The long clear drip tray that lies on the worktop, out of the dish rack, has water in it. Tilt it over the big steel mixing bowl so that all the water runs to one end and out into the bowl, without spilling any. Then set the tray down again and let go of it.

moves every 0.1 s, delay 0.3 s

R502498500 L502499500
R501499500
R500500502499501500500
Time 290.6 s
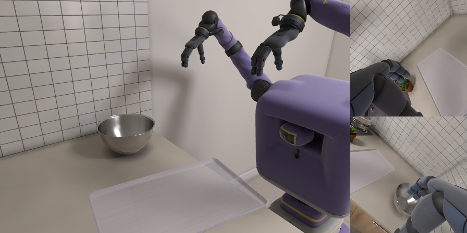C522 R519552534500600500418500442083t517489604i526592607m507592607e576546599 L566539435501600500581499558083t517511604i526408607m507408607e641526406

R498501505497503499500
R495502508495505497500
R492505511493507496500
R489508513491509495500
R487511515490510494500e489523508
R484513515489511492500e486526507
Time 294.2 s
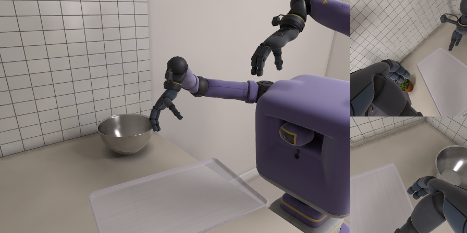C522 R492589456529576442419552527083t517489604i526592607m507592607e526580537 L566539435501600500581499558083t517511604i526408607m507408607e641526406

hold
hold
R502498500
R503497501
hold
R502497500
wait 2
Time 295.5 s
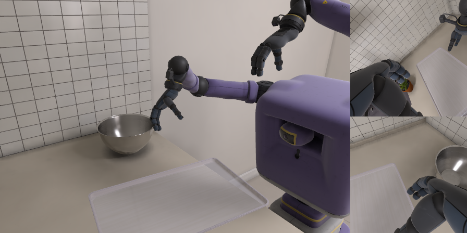C522 R493588456529577442419551528077t517494605i526586607m507586607e526580537 L566539435501600500582499557077t517506605i526414607m507414607e641526405

R499503501504507504500t500513500i500488500m500488500 L488509486498516499500t500487500i500512500m500512500
R499505501505507504500t500503500i500499500m500499500 L485514482497518499500t500494500i500510500m500510500
R499508501505508504500t500512499i500494499m500497499 L483519479497518500500t500495500i500505500m500505500
R498510501505508504500t500503500i500495500m500495500 L481523478497518500500t500497500i500503500m500503500
R498512502505507504500t500503500i500495500m500495500 L480527478497519500500t500497500
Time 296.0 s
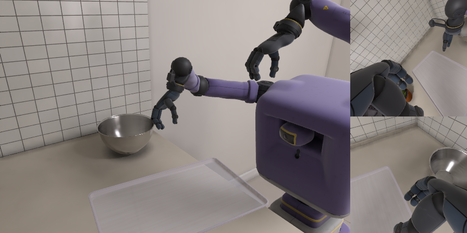C522 R491590456518582445419544539043t517511606i526570607m507570607e526579536 L560544428502600496594499534041t517488606i526432607m507432607e638532398

R498513502505507503500t500505500i500495500m500498500 L480531479498519500500t500495500i500506499m500503500e491525481
R498515502505508503500t501520496i500487497m500494499 L481533479498518500500t500499500i500501500m500501500
R498515502505508504500t500505499i500495499m500497499 L483533480497518500500
R498516502506508504500t500494500i500502500m500502500 L483536480497519501500t500501500
R498516502506508503500i500505501m500505501 L484538481497519501500i500499500m500499500
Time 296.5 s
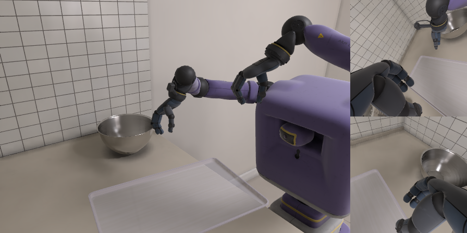C522 R489598457505587451423534554026t517521605i526563606m507563606e526581534 L548560416501600491600499500032t517484606i526437607m507437607e633544388

R498517501506508502500t500492501e501502490 L484540482497518501500
R498518501506507502500 L485541483498518501500
R499519502506507503500 L486542483498518501500e491531493
R499521501506508503500 L487545484497519502500e490530495
R499520501506508502500 L488546486497519502500
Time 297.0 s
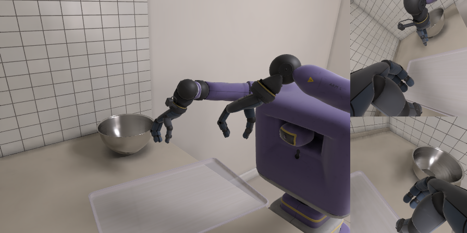C522 R487608458493592461431523568033t517516605i526565606m507565606e526583530 L539582406496599487594500465034t517485606i526435607m507435607e629561380

R499521501506508502500 L489547487498519502500
R499521501506508502500 L490548488498519502500
R499520501506507502500 L492546490498518502500
R500520501506507501500 L494543492498518502500
R501517500506508501500 L496538494498518502500
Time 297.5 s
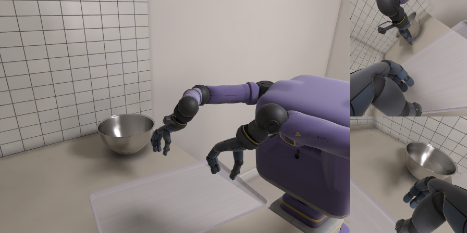C522 R485619459485595473440513579034t517515605i526565606m507565606e526586526 L532605398488598486578500437034t517485606i526435607m507435607e625575378

R501514500506507501500 L498532496498517502500
R501510501505506501500 L500524498498514502500
R501506501503504501500 L501516499499511502500
R501504501502503501500 L501509500499507501500
L501504500499503500500
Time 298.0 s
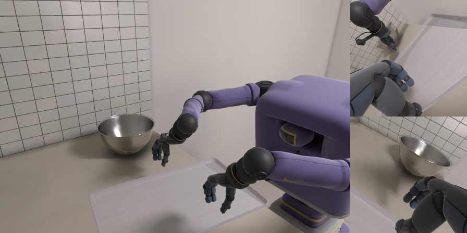C522 R485629459480597486451503587034t517515605i526565606m507565606e528591518 L528627394481598489553500415034t517485606i526435607m507435607e619590382

L502501501
hold
hold
R501499500
hold
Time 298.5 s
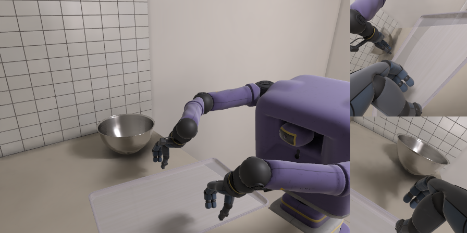C522 R484631459478597489455500589034t517515605i526565606m507565606e529592515 L528631394479597489545500411034t517485606i526435607m507435607e617593384

hold
hold
L503498501
L503497501e500496501
L503497501
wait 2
R502500501 L502500501
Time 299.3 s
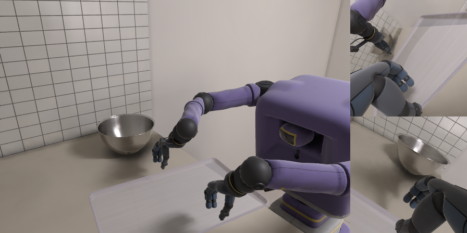C522 R484631459478597489455500589034t517515605i526565606m507565606e529592515 L528631394479597489545500411034t517485606i526435607m507435607e618592384

R502503502 L502503501
R503510503 L502510501
R504516504e500506500 L502516501
R504519503 L502520500
R503520503 L503521500
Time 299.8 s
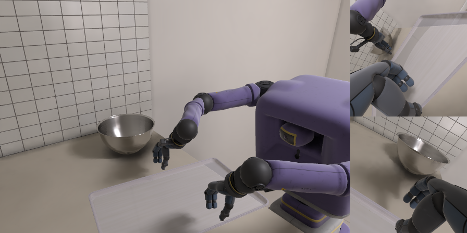C522 R485633460478597489455500589034t517515605i526565606m507565606e529594515 L529633394479597489545500411034t517485606i526435607m507435607e618593383

R502521502 L502520501
R501517501 L502517501
R502511501 L502512501
R501513501501500499500 L501507500
Rt499499501
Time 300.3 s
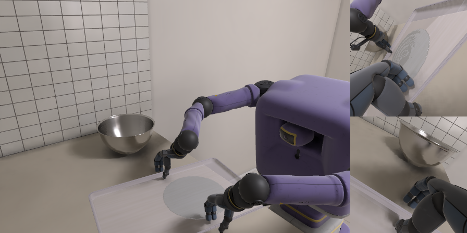C522 R485643460478597489455500589034t517516605i526565606m507565606e529598517 L529643394479597489545500411034t517485606i526435607m507435607e619598384

hold
hold
R501507501 L501503500
R501502501t499503500i500495500m500495500 L501501500t500495500i500504500m500504500
R501501501t499504500
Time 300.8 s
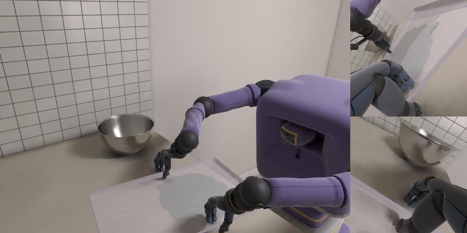C522 R486643460478597488455501589033t517516605i526565606m507565606e529598516 L529644394478597490545501411033t517485606i526436606m507436606e618600385

Ri500495500m500495500 Lt500495500i500504500m500504500
Rt500504500i500495500m500495500 Lt500495500i500504501m500504501
Rt500504500i500496500m500496500 L502500499499500500500t500496500i500504501m500504501
Rt500505500i500495500m500495500 L502501499t500496500i500504500m500504500
Rt499500500i500495500m500495500 Lt500496500i500506500m500506500
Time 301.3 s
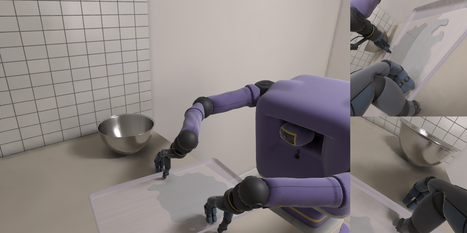C522 R486643460479597488455501589027t517517606i526560606m507560606e529598516 L529644395479597490545501411025t517480606i526439606m507439606e618600384

Ri500495500m500495500 Lt500496500i500506500m500506500
Ri500495500m500495500 Lt500496500i500505500m500505500
Ri500495500m500495500 Lt500495500i500505500m500505500
Ri500495500m500495500 Lt500495500i500505500m500505500
Ri500495500m500495500 Lt499495500i500505500m500505500
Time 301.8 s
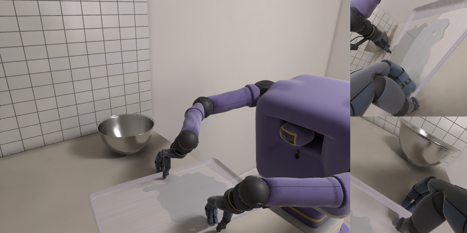C522 R486643460479597488455501589020t517517606i526552606m507552606e529598516 L529644395478597490545501411013t517474606i526446607m507446607e618600384

Ri500495500m500495500 Lt499495500i500505500m500505500
Rt500513498i500495498m500498499 Lt500500499i500505500m500505500
Rt501526493i500487493m500494497 Lt501492497i500504498m500502499
Rt503539485i500480487m500489494 Lt502478490i500512492m500506496
Rt504533483i500479485m500489494 Lt504466481i500520486m500510493
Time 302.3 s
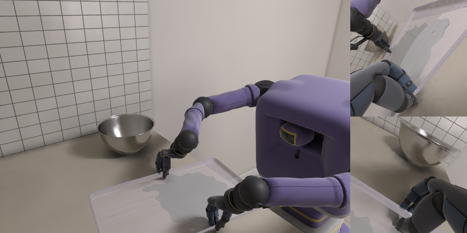C522 R486643460479597488455501589011t517518606i526544606m507544606e529598517 L529644395478597490545501411001t517469606i526453607m507453607e618600384

Rt504531484i500479485m500489494 Lt505465479i500522485m500511493
Rm500488494 Lt505466480i500521486m500511494
hold
Ri500479485
hold
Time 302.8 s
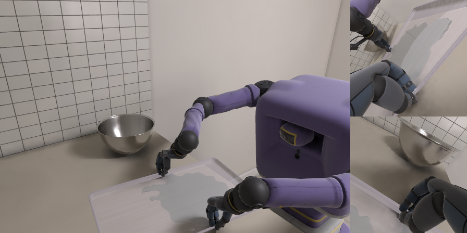C522 R486643460479597489455501589000t518529604i526542605m507542605e529598516 L529644394478597490545501411000t517466605i526454605m507454605e618600384

hold
R501500500
R502500498
R502499498500500501500 L502499500499500501500
R502498498499499502500 L503498501
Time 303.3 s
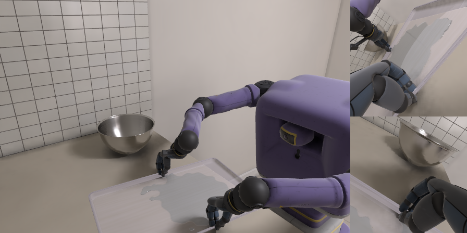C522 R486643460479597489455500589000t518529604i526541605m507541605e529598516 L529644394478597490545501411000t517466605i526454605m507454605e618600384

R503497499499499502500 L503497501498501502500
R503496500499500502500 L502496501498501502500
R503495500499500502500 L502495502498500502500
R502494500498500503500 L502494502498500503500
R502494500 L502495502499501503500
